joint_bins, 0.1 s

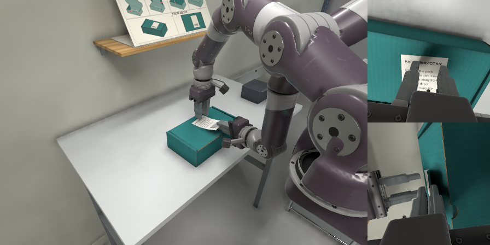R joints -53 45 64 74 64 -76 87, 435 -21 1000, 94 -21 -27, -28 -4 -96, 6. L joints -23 67 -3 72 0 44 24, 533 -16 1006, -1 0 -100, 2 -100 0, 30. Torso joints 882. Base. Camera 56 512 1466, 61 -55 -58, -68 -74 -2

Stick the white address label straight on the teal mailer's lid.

128 128 128 128 128 128 128 21 128 128 128 128 128 128 128 81 128 128 128 128
